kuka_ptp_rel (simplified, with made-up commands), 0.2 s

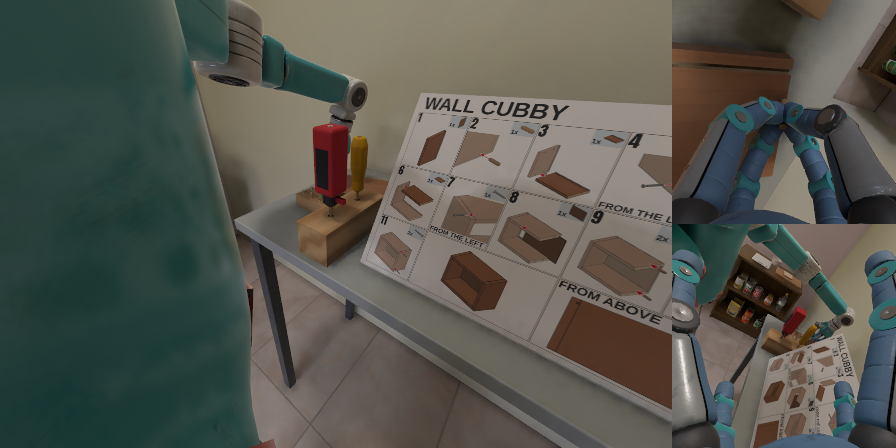R joints 43 36 -12 110 131 -77 61, 341 -95 412, -40 91 -7, 90 37 -24, 126, tips 0 -73 123, 72 0 123, 0 72 123, -72 0 123. L joints 44 65 -50 48 73 -85 -9, 432 650 44, -19 16 -97, -98 -2 19, 1, tips 0 5 123, 6 0 122, 0 -9 123, -8 0 123. Torso joints 501. Base. Head 60 33. Camera 121 76 296, 43 73 -54, 86 -51 0

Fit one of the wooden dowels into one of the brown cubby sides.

L: PTP_REL {A1 -0.01, A2 0.05, A3 0.01, A4 0.13, A5 0.00, A6 -0.03, A7 0.08}
L: GRIP(0.0)
